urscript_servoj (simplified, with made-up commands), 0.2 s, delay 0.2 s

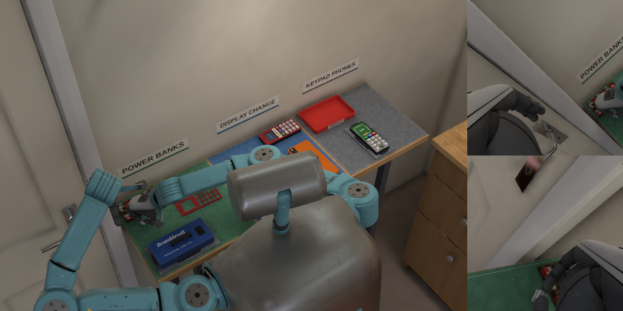R joints 87 -12 -94 62 49 -56 54, 542 183 19, 5 3 -100, 84 54 5, 2, tips 18 34 106, 19 57 108, 6 44 64. L joints 121 69 -67 123 91 -101 52, 413 300 324, 0 0 -100, -100 0 0, 96, tips 15 12 123, 21 -106 124, 4 -106 125. Torso joints 285. Base. Camera -582 491 1551, 58 -33 -74, -53 -84 -4
right: servoj([1.5135, -0.2068, -1.6356, 1.0872, 0.8557, -0.9815, 0.9371])
right: rq_move(250)
right: set_thumb([0.018, 0.034, 0.106])
right: set_index([0.019, 0.057, 0.108])
right: set_middle([0.006, 0.044, 0.064])
left: servoj([2.1040, 1.2126, -1.1668, 2.1440, 1.5836, -1.7553, 0.9151])
left: rq_move(0)
left: set_thumb([0.015, 0.012, 0.123])
left: set_index([0.021, -0.106, 0.124])
left: set_middle([0.004, -0.106, 0.125])
set_torso([0.285])
set_base([0.000, 0.000, 0.0000])

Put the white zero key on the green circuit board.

right: servoj([1.5627, 0.0545, -1.6354, 1.4758, 0.7746, -1.2073, 1.2442])
right: rq_move(255)
right: set_thumb([0.019, 0.039, 0.103])
right: set_index([0.019, 0.053, 0.106])
right: set_middle([0.006, 0.044, 0.063])
left: servoj([2.1016, 1.2141, -1.1679, 2.1465, 1.5822, -1.7533, 0.9158])
set_torso([0.286])
